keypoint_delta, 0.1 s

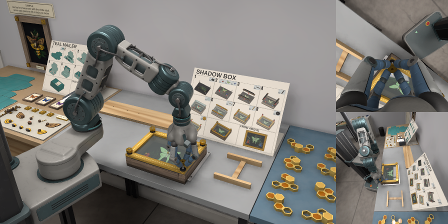R 23 746 990, 0 100 0, -79 0 61, 18, tips 0 -18 156, 19 0 157, 0 19 157, -18 0 157. Base. Camera 846, -2 48 88, 100 4 0

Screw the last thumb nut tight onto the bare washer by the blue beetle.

R500504501489500512509500488t500513493i478500487m500479488r522500487 B500500500
